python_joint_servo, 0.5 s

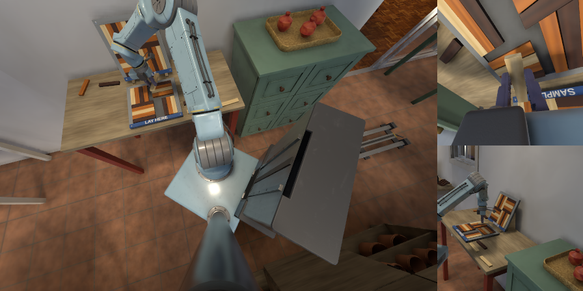R joints 49 53 46 94 -69 76 -121, 542 -213 96, -19 -8 -98, 89 41 -20, 22. Torso joints 484. Camera -33 135 686, 17 -32 -93, -88 -48 0
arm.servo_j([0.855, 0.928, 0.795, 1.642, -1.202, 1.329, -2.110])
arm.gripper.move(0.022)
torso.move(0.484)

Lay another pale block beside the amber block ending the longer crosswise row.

arm.servo_j([0.747, 0.999, 0.778, 1.577, -1.246, 1.404, -2.397])
arm.gripper.move(0.000)
